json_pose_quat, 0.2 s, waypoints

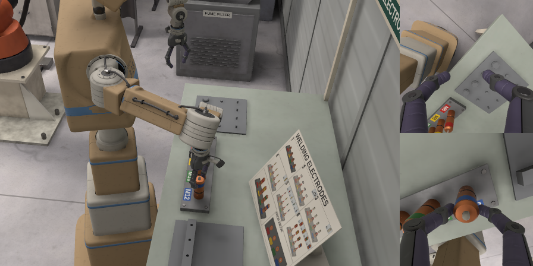R 300 -289 98, 0 0 -100, -64 -77 0, 31, tips 0 -24 146, 0 23 146. L 309 299 221, 0 0 -100, 89 45 0, 49, tips 0 33 146, 0 -33 147. Base. Camera 69 -1307 1245, 16 73 -66, 98 -18 4
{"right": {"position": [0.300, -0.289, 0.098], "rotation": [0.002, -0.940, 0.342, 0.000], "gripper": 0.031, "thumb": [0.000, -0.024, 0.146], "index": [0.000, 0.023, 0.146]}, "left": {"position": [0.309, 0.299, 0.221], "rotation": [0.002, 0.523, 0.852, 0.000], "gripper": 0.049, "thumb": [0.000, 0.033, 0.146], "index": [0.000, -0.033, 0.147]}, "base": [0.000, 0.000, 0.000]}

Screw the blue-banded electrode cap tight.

{"right": {"rotation": [-0.001, -0.841, 0.541, 0.001], "gripper": 0.016, "thumb": [0.000, -0.005, 0.139], "index": [0.000, -0.004, 0.135]}, "left": {"position": [0.310, 0.299, 0.221], "rotation": [0.001, 0.523, 0.852, 0.001], "gripper": 0.050}}
